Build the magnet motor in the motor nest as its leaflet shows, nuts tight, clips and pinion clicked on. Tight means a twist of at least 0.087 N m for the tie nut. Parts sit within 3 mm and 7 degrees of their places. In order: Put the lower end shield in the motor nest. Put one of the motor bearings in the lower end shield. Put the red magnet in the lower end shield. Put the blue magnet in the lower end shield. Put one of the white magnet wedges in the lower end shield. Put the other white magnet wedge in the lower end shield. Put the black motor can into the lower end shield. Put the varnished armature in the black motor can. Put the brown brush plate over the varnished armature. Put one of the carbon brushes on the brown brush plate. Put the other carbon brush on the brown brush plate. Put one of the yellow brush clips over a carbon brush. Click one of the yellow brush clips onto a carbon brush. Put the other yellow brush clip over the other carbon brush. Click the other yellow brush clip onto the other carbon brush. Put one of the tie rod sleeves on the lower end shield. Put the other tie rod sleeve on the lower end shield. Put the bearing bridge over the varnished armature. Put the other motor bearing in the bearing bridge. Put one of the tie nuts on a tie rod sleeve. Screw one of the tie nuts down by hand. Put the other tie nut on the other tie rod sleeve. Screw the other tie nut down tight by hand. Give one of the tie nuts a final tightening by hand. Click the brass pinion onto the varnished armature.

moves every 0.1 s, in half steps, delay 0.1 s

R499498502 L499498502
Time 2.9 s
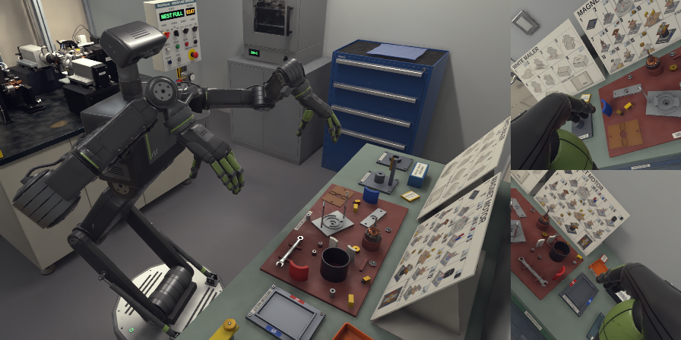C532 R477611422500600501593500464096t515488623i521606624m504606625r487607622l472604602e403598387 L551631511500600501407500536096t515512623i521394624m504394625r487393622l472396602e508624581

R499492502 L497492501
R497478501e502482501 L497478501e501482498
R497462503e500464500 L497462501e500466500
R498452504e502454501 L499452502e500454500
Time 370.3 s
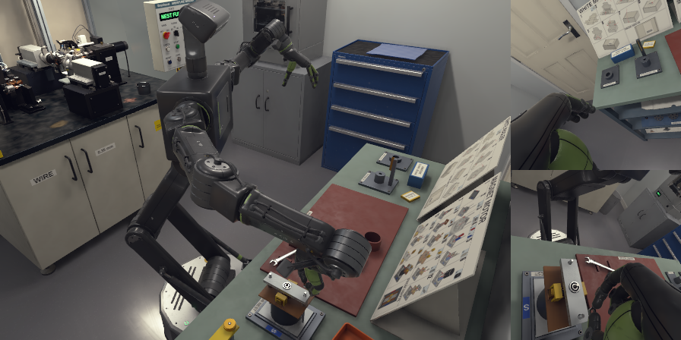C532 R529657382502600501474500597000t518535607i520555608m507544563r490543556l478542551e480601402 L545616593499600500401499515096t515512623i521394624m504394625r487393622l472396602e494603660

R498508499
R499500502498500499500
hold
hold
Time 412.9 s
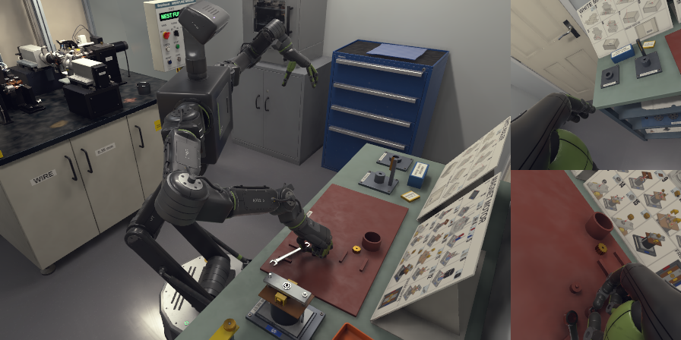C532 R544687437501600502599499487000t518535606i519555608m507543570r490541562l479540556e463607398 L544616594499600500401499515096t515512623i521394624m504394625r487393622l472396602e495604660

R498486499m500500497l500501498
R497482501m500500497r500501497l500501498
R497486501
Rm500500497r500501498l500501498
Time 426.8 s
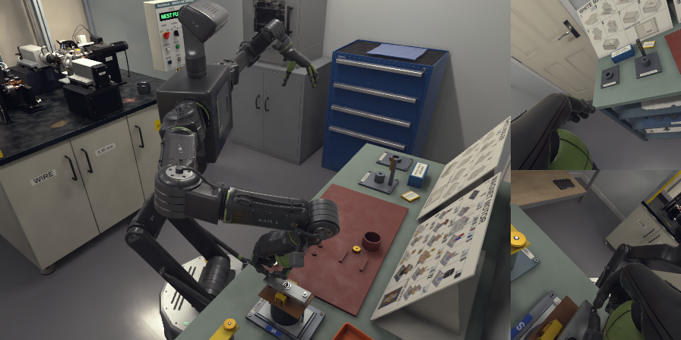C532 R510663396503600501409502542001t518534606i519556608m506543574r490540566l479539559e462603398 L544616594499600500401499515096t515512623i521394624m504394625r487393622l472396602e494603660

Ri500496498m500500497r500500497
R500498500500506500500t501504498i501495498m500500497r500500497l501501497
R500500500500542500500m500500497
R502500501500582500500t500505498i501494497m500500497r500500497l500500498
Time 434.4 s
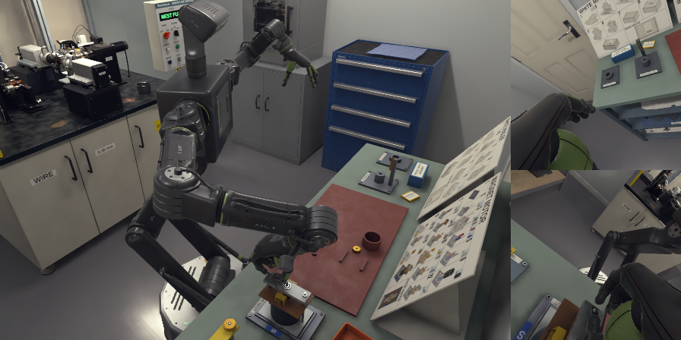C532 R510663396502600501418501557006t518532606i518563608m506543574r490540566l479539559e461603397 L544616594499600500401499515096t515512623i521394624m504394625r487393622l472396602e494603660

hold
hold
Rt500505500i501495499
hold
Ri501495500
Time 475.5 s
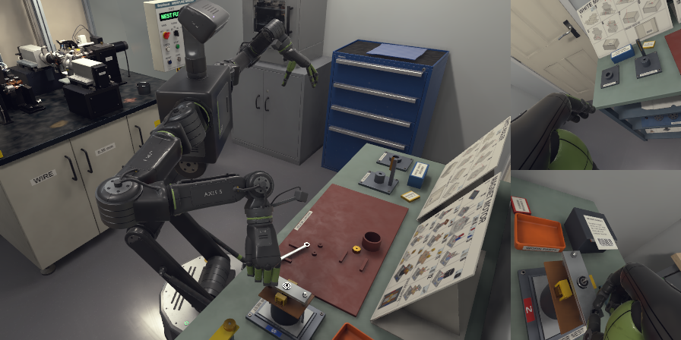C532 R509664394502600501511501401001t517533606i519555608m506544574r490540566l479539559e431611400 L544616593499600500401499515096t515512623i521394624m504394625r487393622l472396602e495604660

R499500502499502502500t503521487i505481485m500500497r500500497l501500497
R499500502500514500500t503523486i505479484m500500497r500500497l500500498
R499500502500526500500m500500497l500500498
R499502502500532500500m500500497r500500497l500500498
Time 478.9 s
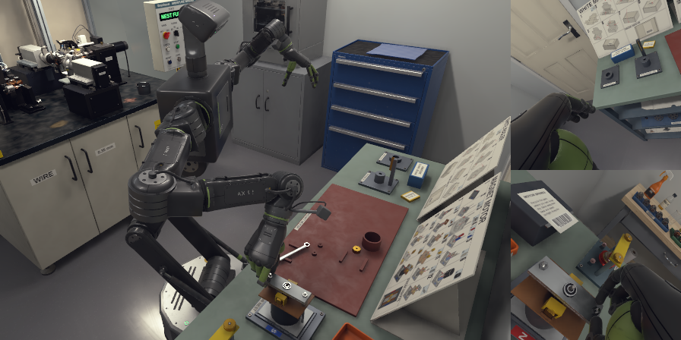C532 R509664395502600502458502409007t514531606i518562608m507545563r490543556l478542551e449605397 L545616594499600500401499515096t515512623i521394624m504394625r487393622l472396602e494603660

R498498499500412500500t501500500m500499504r500498502l500498502
R500498500500412500500t502500500i500500499m500498507r500499504l501498505e406540523
R501498498500410500500t502500500m500499507
R503500499501410498500t502500500m500500506r500499506
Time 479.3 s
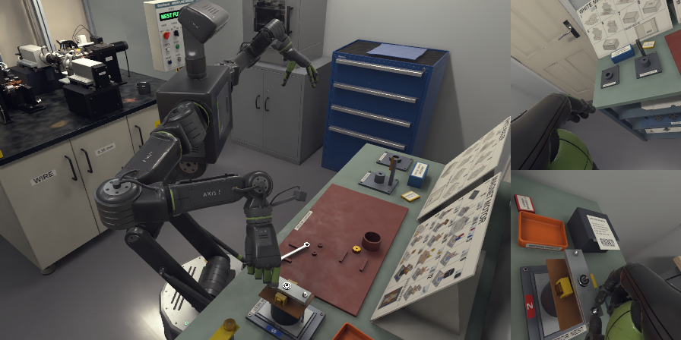C532 R509664395501600502523502403006t515531606i518562608m507543568r490541559l478540554e431612400 L544616594499600500401499515096t515512623i521394624m504394625r487393622l472396602e495604660

R501500498501410498500r500499505l500500502
R501498498499416497500r500499505e436520534
R501498498499446497500m500500502r500500502l500500502
R500498500501478498500r500500502
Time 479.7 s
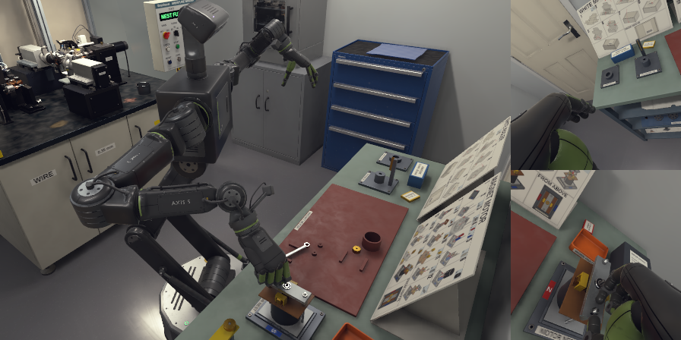C532 R509663394501600501575499434007t517532606i518563608m507544573r490540565l478539557e415616407 L544616594499600500401499515096t515512623i521394624m504394625r487393622l472396602e495604660

Rr500500501l500500502
hold
R502500501500502500500l501500501
R502500501500514500500
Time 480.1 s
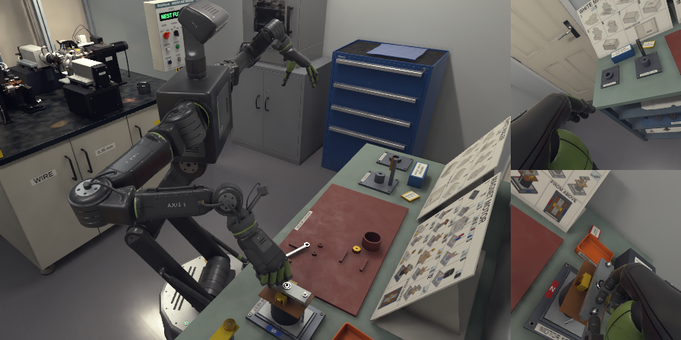C532 R509663394502600501578499437007t517532606i518563608m507544574r490540566l478539559e413617408 L544616594499600500401499515096t515512623i521394624m504394625r487393622l472396602e495604660

R501502503500524500500
R501500503500520500500
hold
hold
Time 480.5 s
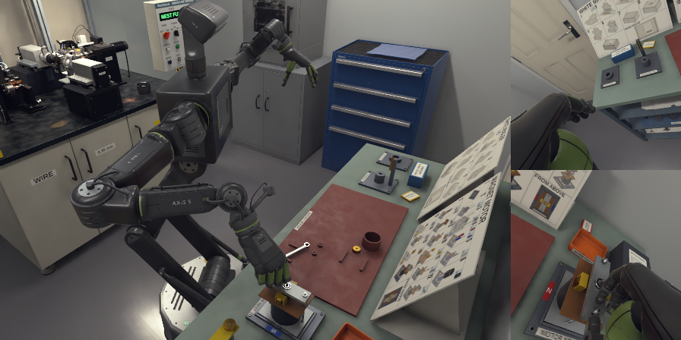C532 R510664394502600501570499428007t517532606i518563608m507544574r490540566l479539559e415616407 L544616594499600500401499515096t515512623i521394624m504394625r487393622l472396602e495604660

Rt501505500i501495500
hold
Ri500495500
Rt500497500i500495500
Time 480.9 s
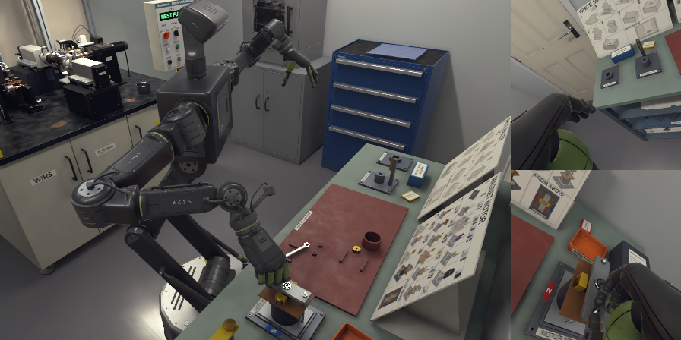C532 R509664394502600501570499428001t518535607i519558608m507544574r490540566l479539559e415616407 L544616594499600500401499515096t515512623i521394624m504394625r487393622l472396602e495604660

Rt500497500i501495500
Rt500500499i500497499
Rt500504498i500497497m500500499r500500499l500500499
R499500502t500505498i500497497m500500498r500500498
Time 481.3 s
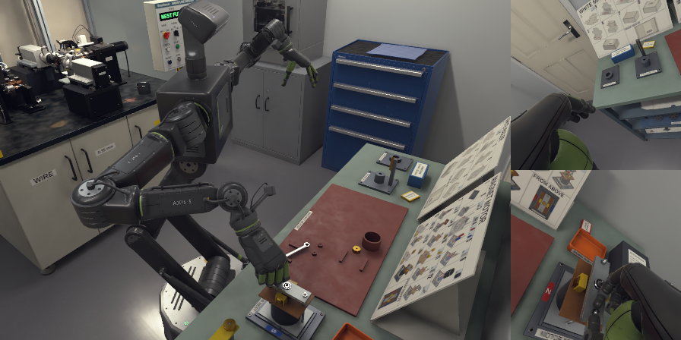C532 R510664394502600501570499428001t518533606i519555608m507544574r490540566l479539559e415616407 L544616594499600500401499515096t515512623i521394624m504394625r487393622l472396602e495604660

R499500502500502500500i501496498m500500497r500500497l500500498
R499500502500512500500t500505498i501495498
R499500502500526500500i501494497m500500498r500501498
R499500502500532500500t501506498i501493497m500500498r500501498l500500499
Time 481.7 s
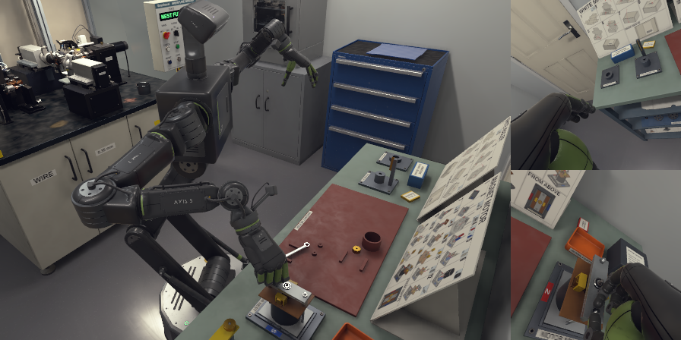C532 R510664394502600501565499424000t517535606i519556608m507544571r490540563l479539557e416616406 L544616594499600500401499515096t515512623i521394624m504394625r487393622l472396602e495604660

R499500502499534502500t501506497i501493496
R499500502499534502500t502507497i501492496
R499500502500532500500t502508496r500500499l501500499
R497500501500532500500
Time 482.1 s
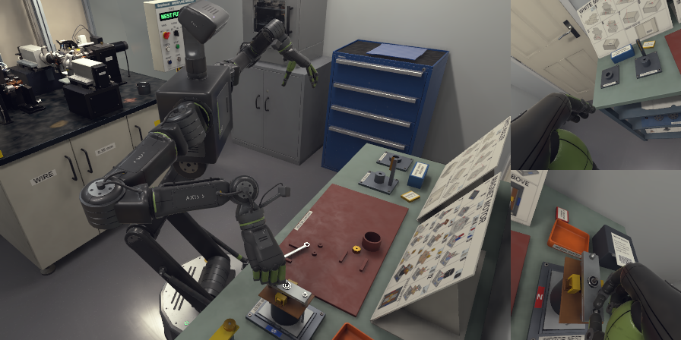C532 R510664394502600501544500410000t516535606i519555608m507544570r490541562l478540556e421614403 L544616594499600500401499515096t515512623i521394624m504394625r487393622l472396602e495604660

R497500501500534500500t503509496i502491495m500500499
R497500501502534501500
R497502501502534501500t503510495i502489494m500500498r500500499l500501499
R499502502499534502500
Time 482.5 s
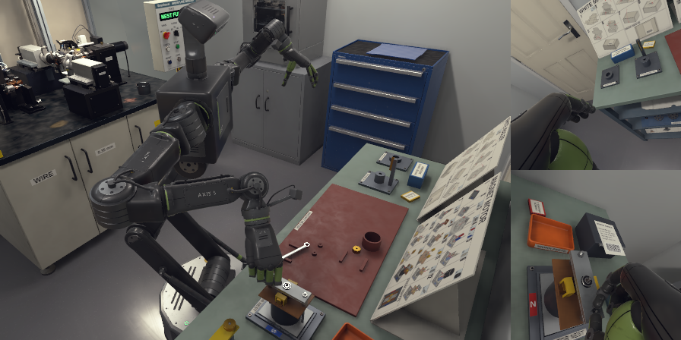C532 R509664394502600502521501402000t516535606i519556608m507544569r490541561l479540555e428612401 L544616594499600500401499515096t515512623i521394624m504394625r487393622l472396602e495604660

R499502502499534502500t504511494i502488493
R497502501500534500500
R495502502500532500500t505513493i503487492r500501499l500500499
R495502502500520500500
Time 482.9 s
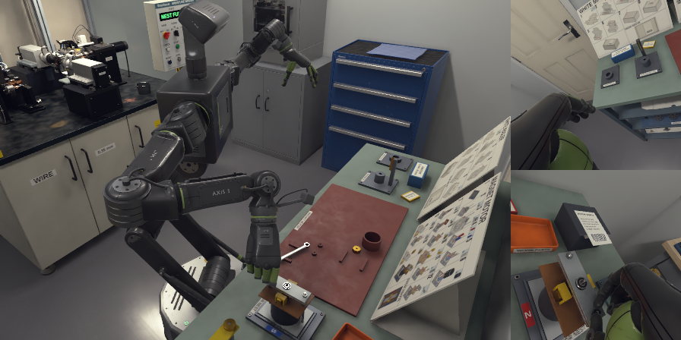C532 R510664395502600501496501400000t515534606i518556608m507544567r490541560l479540555e436609399 L545616594499600500401499515096t515512623i521394624m504394625r487393622l472396602e495604660

R495502502502508501500t505514492i503486491m500500499
hold
Rt505516491i503485490r500500499
Rt504513493i502487492
Rt501505498i500495498
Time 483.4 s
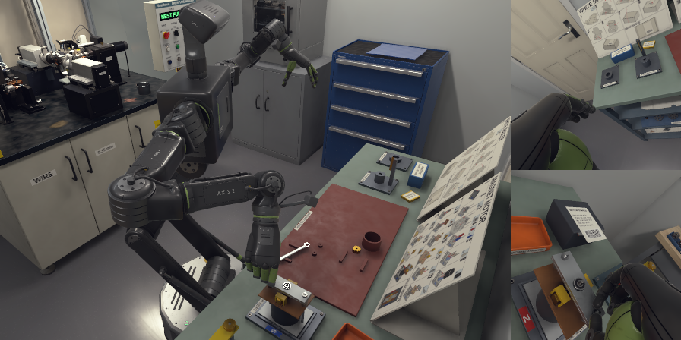C532 R510664395502600501490502401000t516534606i519556608m507544567r490542559l478540554e438608398 L544616594499600500401499515096t515512623i521394624m504394625r487393622l472396602e495604660

Rt499499500i499501500r500500501
Rt499497500i499503500
Rt500495502i499505500
Rt500496500
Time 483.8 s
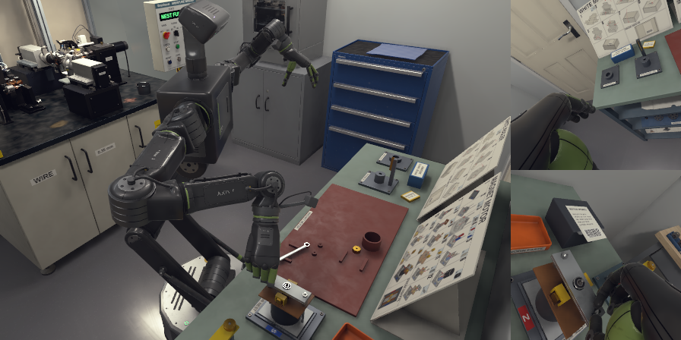C532 R509664395502600502490502401003t515533606i519557608m507544567r490542560l478540554e438608398 L544616594499600500401499515096t515512623i521394624m504394625r487393622l472396602e495604660

R500498500t500499500
Rt500501499
Ri500501501
hold
R500498500500496500500i500501500
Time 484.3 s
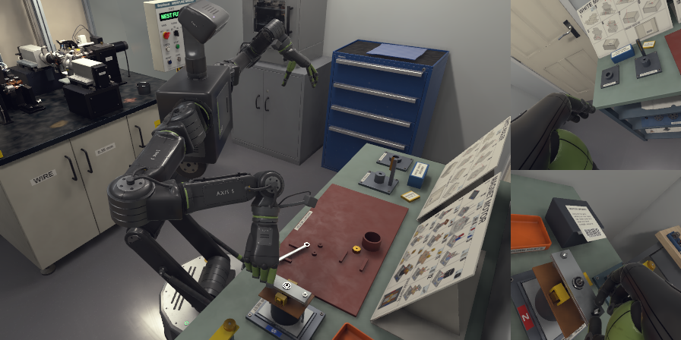C532 R509664395502600502490502401006t515531606i518560608m507544567r490542560l478540554e438609398 L544616594499600500401499515096t515512623i521394624m504394625r487393622l472396602e495604660

R500498500500470500500i500501500
R498498499500438500500e431530519
R497496501500422500500t501500500i500501500m500500503r500500502l500500502
R499496502500422500500
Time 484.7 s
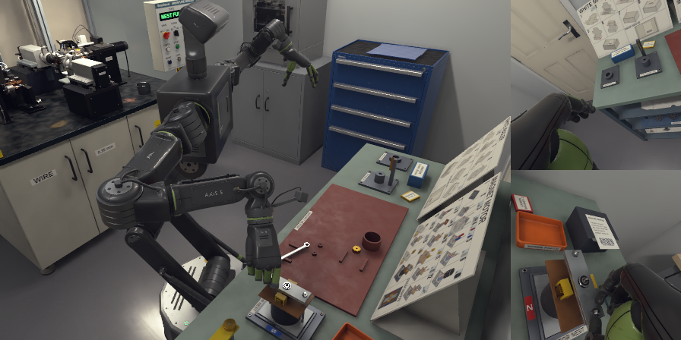C532 R509664394501600502520502402006t515531606i518561608m507544567r490542560l478540554e431611400 L545616594499600500401499515096t515512623i521394624m504394625r487393622l472396602e495604660

R498498499498448499500t502500500m500500505r500499503l501498503
R500498500499478497500m499500504r500498503l501499503
Rm499500504r500499503
Rl500500502
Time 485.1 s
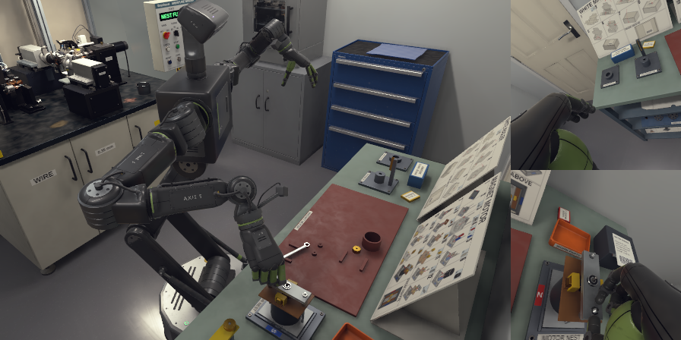C532 R509664394501600501549500413006t517531606i518562608m506543572r490540564l479539557e420615404 L544616594499600500401499515096t515512623i521394624m504394625r487393622l472396602e495604660

Rr500500502l500500502
R500498500
R500498500500498500500
R502500501500492500500
R502500501500490500500
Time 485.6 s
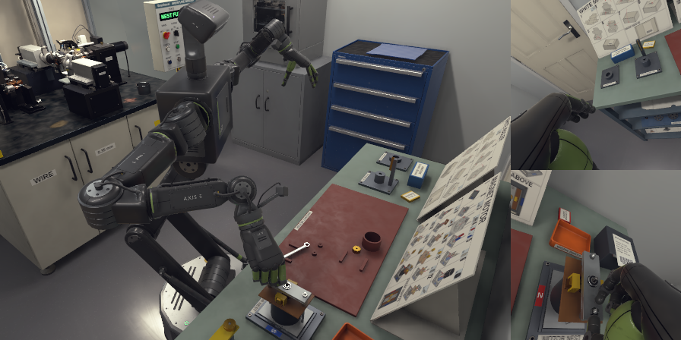C532 R509664394502600501549500413007t517531606i518562608m506543574r490540566l479539560e420615404 L544616594499600500401499515096t515512623i521394624m504394625r487393622l472396602e495604660

hold
hold
hold
Rt500505500i500494500
hold
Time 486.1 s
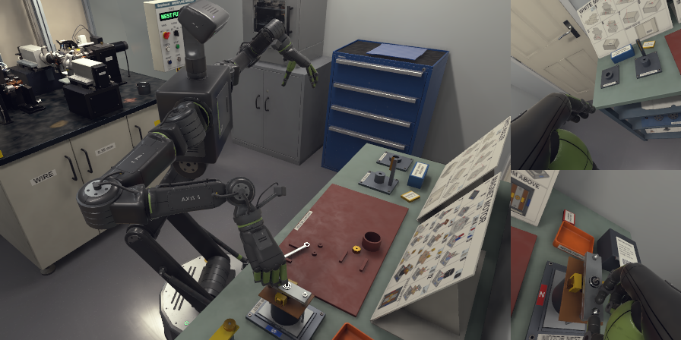C532 R509664394502600501553500415006t517531606i518562608m506543574r490540566l479539560e419615405 L544616594499600500401499515096t515512623i521394624m504394625r487393622l472396602e495604660

Ri500494499
Rt501498500i501494499
hold
Rt501501498i501497498
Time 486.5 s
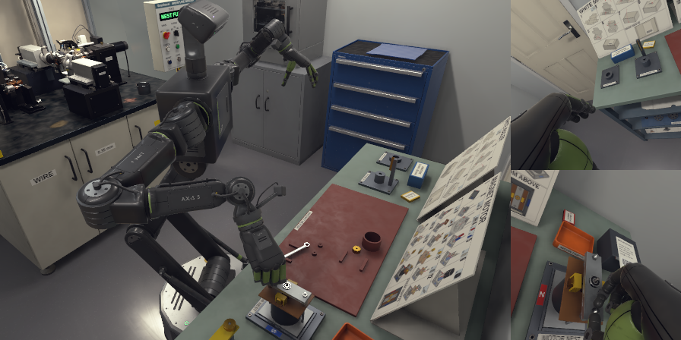C532 R509664394502600501553500415000t518534606i519556608m506543574r490540566l479539560e419615405 L544616594499600500401499515096t515512623i521394624m504394625r487393622l472396602e495604660

R499500502500506500500t500503498i501497497m500500499r500500499l500500499
R499500502500518500500t500504499i501496498m500500498r500500498l500500498
R499498502500528500500t500504499
R499500502500534500500t500504498i500494497m500500498r500501498l500500498e531496487
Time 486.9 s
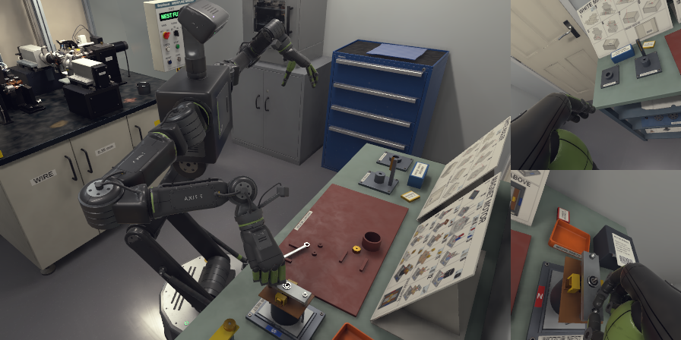C532 R509664394502600501545500411000t518534606i519555608m506544572r491540565l479539558e421615404 L544616594499600500401499515096t515512623i521394624m504394625r487393622l472396602e495604660

R499500502499534502500t501506498i501493497m500500498r499501498
R499500502499534502500t501506497i501492496
R499500502500534500500t502507497r500500498l500501499
R499502502500534500500t502508496i501491495m500500499
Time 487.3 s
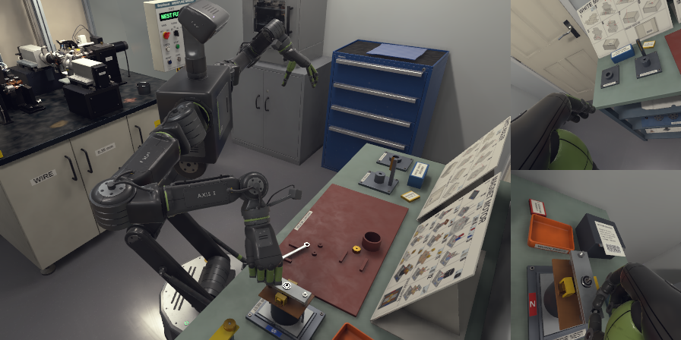C532 R509664394502600501522501402000t516535606i519555609m506544570r490541563l478539557e428613401 L544616594499600500401499515096t515512623i521394624m504394625r487393622l472396602e495604660

R497502501500534500500i502490494l501501499
R497502503502534501500t504509495m500500499
R495502502501534503500
R495502502499532502500t504511494i502489493m500500499r500500499l500500499
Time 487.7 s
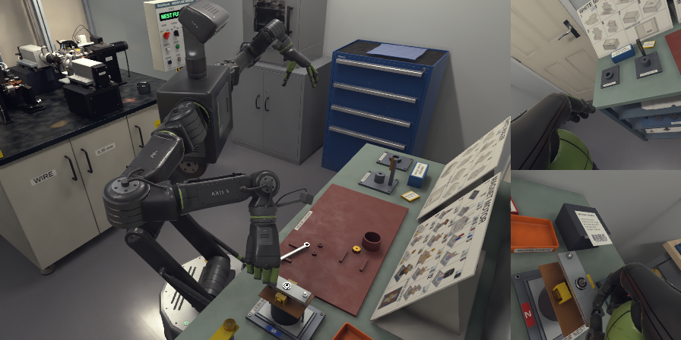C532 R510664395502600501497502400000t515534606i519556609m506544569r490541561l479540556e435610399 L544616594499600500401499515096t515512623i521394624m504394625r487393622l472396602e495604660

R497502503500534500500
R495500502500534500500t504512493i502488492m500500499
R495500502502528501500
Rt505514493i502487492m500500499r499501499l500500499
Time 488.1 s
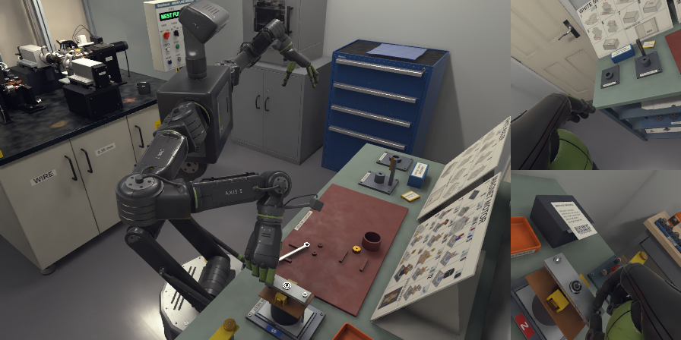C532 R510664394502600501473501404000t515534607i519555608m506544568r490541561l479540555e442607397 L545616594499600500401499515096t515512623i521394624m504394625r487393622l472396602e495604660

R495500502500504500500
Rt505515492i502486491m500500499
hold
Rt503509495i501491495
Rt500501500i500499500
Rt500498500i500502500m500500501
Rt500496500i500504500
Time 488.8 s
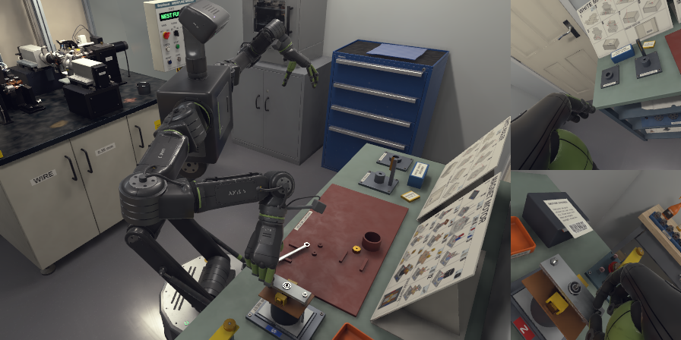C532 R510664394502600501469501405000t515534607i519555608m506544567r490542560l478540554e444607397 L545616594499600500401499515096t515512623i521394624m504394625r487393622l472396602e495604660

Rt500495501i500505500
Rt500497500
Rt501500500i499504500m500500501r500500502l500500501
Rm500500504r500498503l501499503
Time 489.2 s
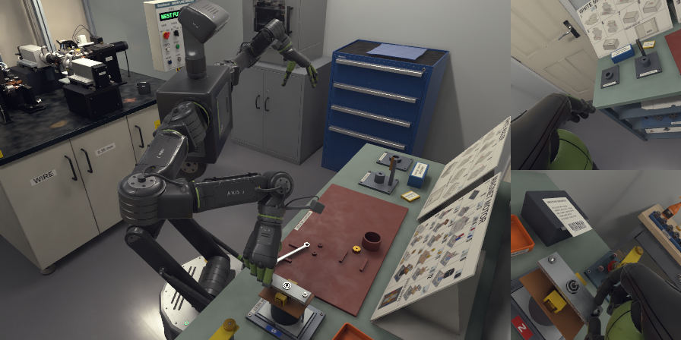C532 R509664395502600501469502405007t515530607i519560608m506544568r490542560l478540554e444607397 L544616594499600500401499515096t515512623i521394624m504394625r487393622l472396602e495604660

Rt502502500i499501500m500500504r500499504l501499504
Rm500500503
R499498502500484500500r500500502
R497496501500452500500
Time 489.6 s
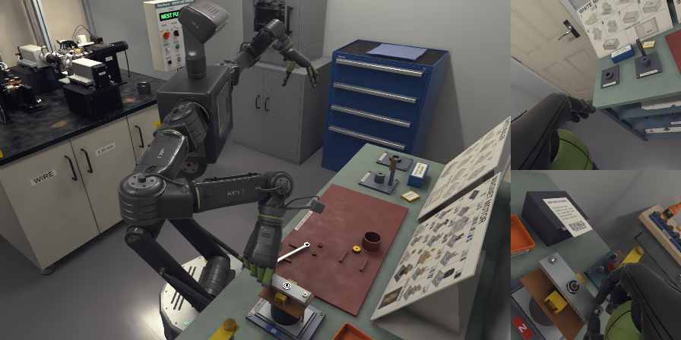C532 R509664395502600501469502405006t517531607i518562608m506543572r490540564l479539558e444607397 L544616594499600500401499515096t515512623i521394624m504394625r487393622l472396602e495604660

R497496501502428501500m500500501e424530516
R498498499500420500500r500500501l500500501
R500498500498434499500m500500501
R498498499498464499500i500500499m500500501r500500501
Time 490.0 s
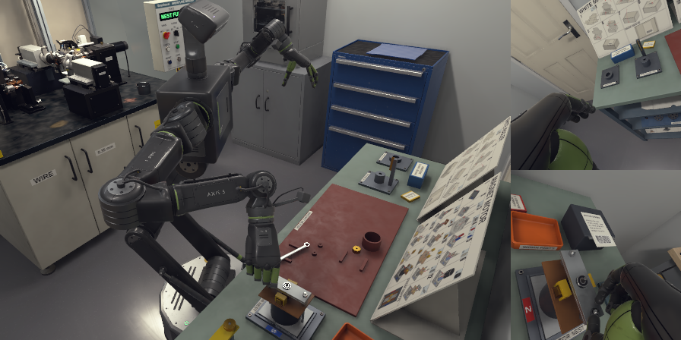C532 R509664395501600502514502401006t517532607i518562608m506543573r490540565l479539558e431612400 L544616594499600500401499515096t515512623i521394624m504394625r487393622l472396602e495604660

hold
Rm500500501
hold
R499492502
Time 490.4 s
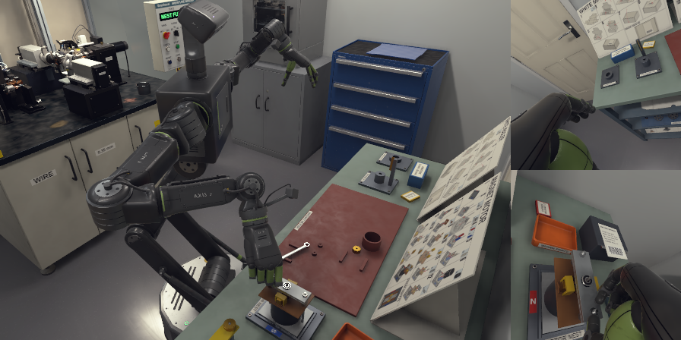C532 R509664394501600501530500405006t517532607i518562608m506543574r490540566l478539559e426613402 L544616594499600500401499515096t515512623i521394624m504394625r487393622l472396602e495604660

R499476502
R502460501500494500500
R506446496500480500500
R509448493500466500500e485518509
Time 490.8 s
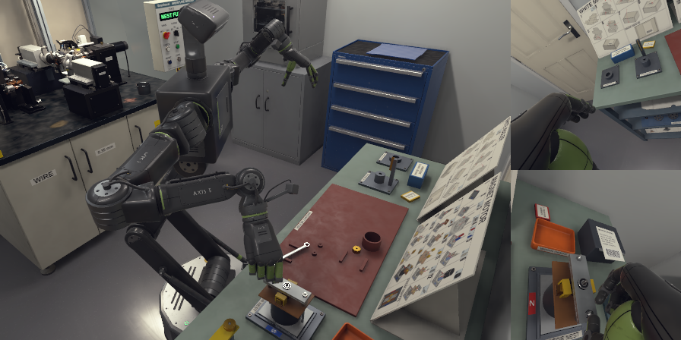C532 R509659394502600501531500405006t517532607i518562607m506543574r490540566l478539559e425613402 L544616594499600500401499515096t515512623i521394624m504394625r487393622l472396602e495604660

R512462492502456501500
R513478490502452501500
R513488490500450500500
R515494491499450497500
